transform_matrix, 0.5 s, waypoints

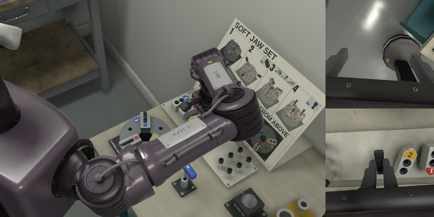R 553 -232 934, 0 0 -100, 42 91 0, 11. L 496 346 1213, 0 0 -100, 0 -100 0, 110. Base. Camera -191 -500 1973, 55 31 -78, 51 -86 1
right matrix: -0.907 0.420 0.000 0.553 0.420 0.907 0.001 -0.232 0.001 0.001 -1.000 0.934; gripper: 0.011
left matrix: 1.000 -0.001 -0.003 0.496 -0.001 -1.000 -0.001 0.346 -0.003 0.001 -1.000 1.213; gripper: 0.110
base: 0.000 0.000 0.000

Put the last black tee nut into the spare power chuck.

right matrix: -0.904 0.429 0.000 0.465 0.429 0.904 0.001 -0.161 0.000 0.001 -1.000 0.995; gripper: 0.000
left matrix: 1.000 -0.001 -0.001 0.495 -0.001 -1.000 -0.001 0.346 -0.001 0.001 -1.000 1.214
